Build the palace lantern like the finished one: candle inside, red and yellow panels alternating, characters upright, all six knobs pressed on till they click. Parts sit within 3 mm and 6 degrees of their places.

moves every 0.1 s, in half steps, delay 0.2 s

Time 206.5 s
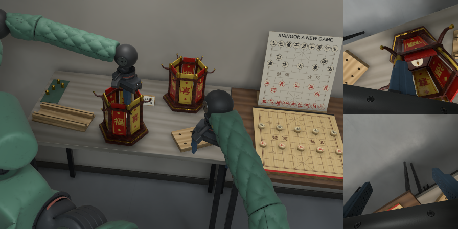C539 R544740497500600500414500551110e571722381 L469760592501600500421501561000e344688612

L494488501
L486448508e494482491
L471414515502500500530e476472486
L446428531e450488493
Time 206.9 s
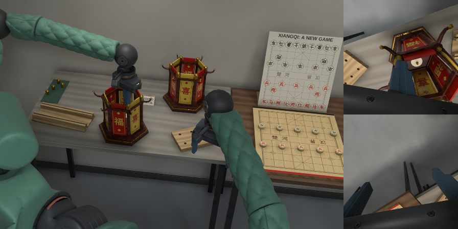C539 R544740497500600500414500551110e571722381 L468760592500600499421500561000e344688612

L422468551e430512504
L414504564e423528509
L415522566e428534508
L416528562e430540506
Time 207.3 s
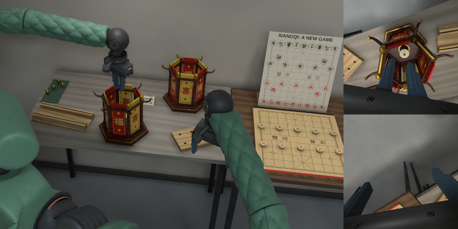C539 R543740496500600500414500551110e571722380 L458747600500600501421500561030e331685610

L414528560e428540504
L417526558e431542502
L414526562e431540498
L414528562e434538494
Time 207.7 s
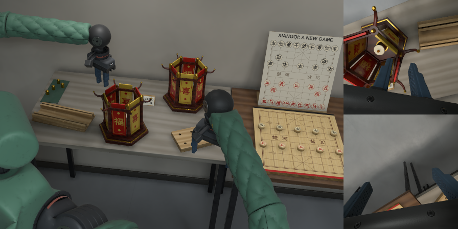C539 R544740497500600500414500551110e571722380 L439753614500600500421500561030e313693610

L416526562500500500500e438538493
L416526560e441540492
L414528562e441542490
L416526560e447538489
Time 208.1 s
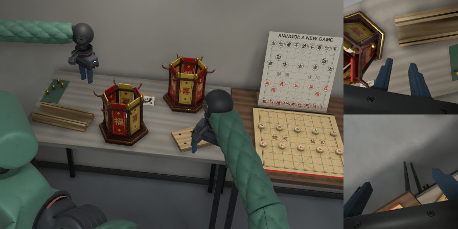C539 R543740497500600500414500551110e571722380 L421759628500600500421500561030e296702609

L416526562e449536487
L416528560e454534486
L416528560e458536486
L416526560e458532485
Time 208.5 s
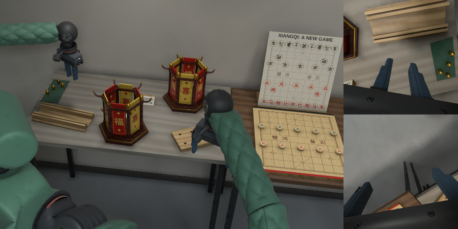C539 R544740497500600500414500551110e571722380 L402765642500600500421500561030e281710605

L414528562e462530485
L414528562e466530486
L419532559e473530489
L426548554e479530492
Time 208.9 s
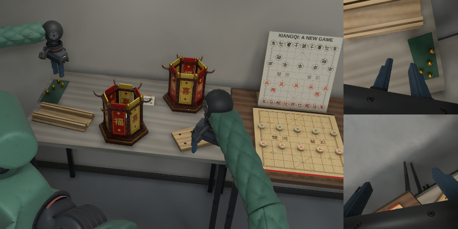C539 R543740497500600500414500551110e571722380 L384772656500600500421500561030e270718600

L439566546e483532495
L458582529e492530501
L475590516e501526506
L487574506e508516510
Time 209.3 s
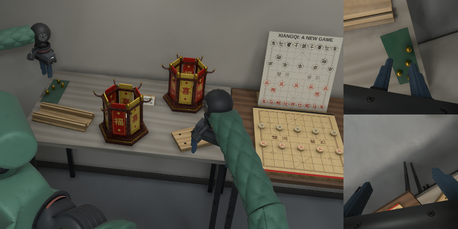C539 R543740497500600500414500551110e571722380 L368784668500600500421501561030e263725597

L496546501e507510507
L500522498
hold
L500498498
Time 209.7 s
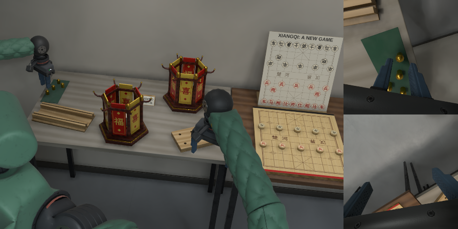C539 R543740497500600500414500551110e571722380 L364800671500600500421500561030e262730597

L500498498
hold
hold
hold
hold
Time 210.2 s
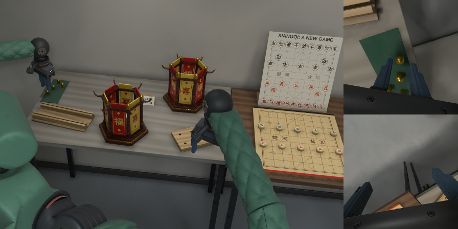C539 R543740497500600500414500551110e571722380 L364801671500600500421500561030e262730597

L500496498
L502496498
hold
L500498498
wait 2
L498508498
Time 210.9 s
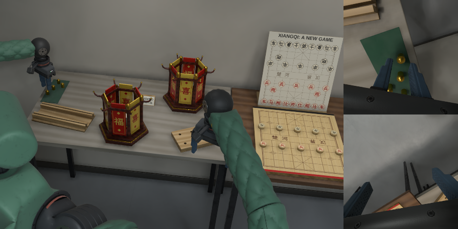C539 R543740497500600500414500551110e571722380 L365801671500600500421500561030e262730598

L499520496
L498524498
L498522498
L498514498
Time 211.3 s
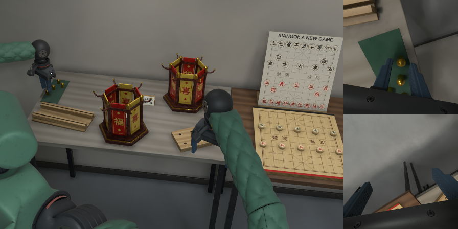C539 R543740497500600500414500551110e571722380 L365805670500600500421500561030e262731598

hold
hold
L500496498500500500470
L500496498
hold
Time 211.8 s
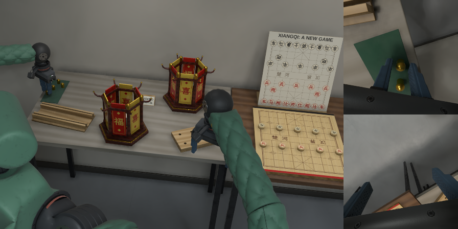C539 R543740497500600500414500551110e571722380 L364808670500600500421500561030e262732598

hold
hold
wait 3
L500478498
L502454498
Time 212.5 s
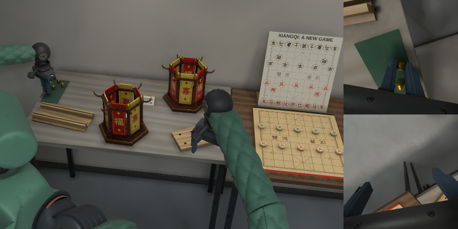C539 R543740497500600500414500551110e571722380 L365807670500600500421500561016e262732598

L514428492e511474504
L529412487e523464510
L550412478
L568424469
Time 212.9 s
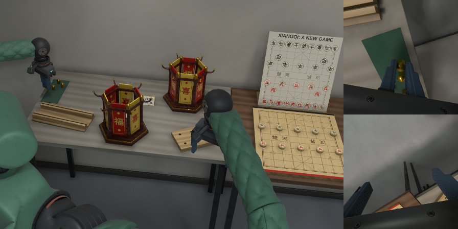C539 R543740497500600500414500551110e571722380 L366799670500600500421500561016e262729598

L579442465
L587450465e562462531
L590456461e566460530
L588456461e568462528
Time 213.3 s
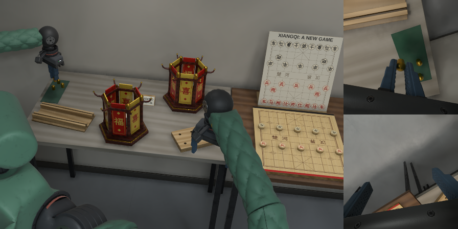C539 R543740497500600500414500551110e571722380 L380782664500600500421500561016e270722601

L588458461e570466529
L588456463e574466527
L590458461e579466526
L590458461e579468524
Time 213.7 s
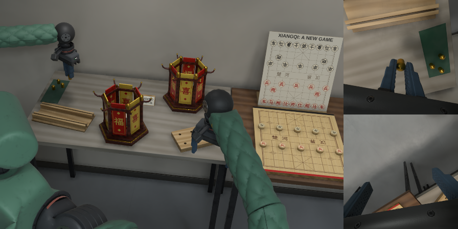C539 R544740497500600500414500551110e571722380 L400773656500600500421500561016e283713607

L588456463e580466520
L585458464e582468518
L586458462e585468515
L588458461e589470514
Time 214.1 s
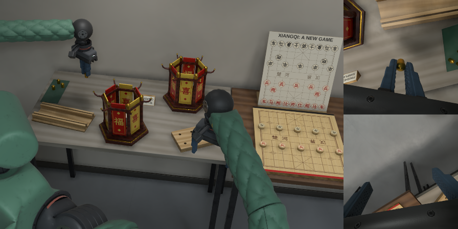C539 R544740497500600500414500551110e571722380 L421764648500600500421500561016e299705611

L588458463e587474511
L588458463e592474508
L586458462e591474504
L585460464e593476502
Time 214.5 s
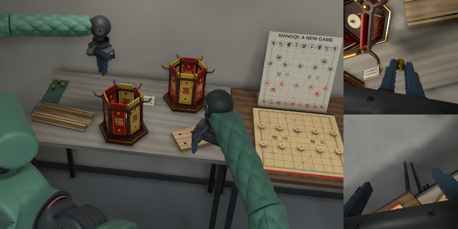C539 R544740497500600500414500551110e571722380 L441755639500600500421500561016e317697613

L590462461e597478501
L586476462e596486499
L575514466e585504503
L557550476e567522510
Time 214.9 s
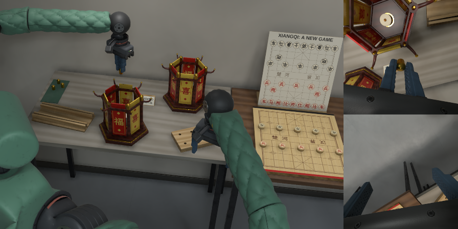C539 R544740497500600500414500551110e571722380 L461747631500600500421500561016e335691613

L529556487e543526512
L507542495e523524510
L496524499e513518508
L496506499
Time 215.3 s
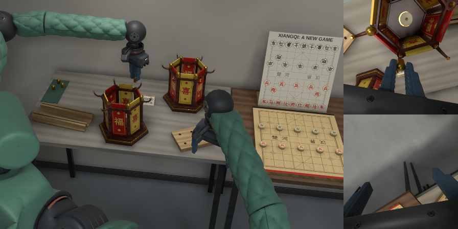C539 R544740497500600500414500551110e571722380 L474755626499600500421500561016e348692614

L498498498
hold
hold
hold
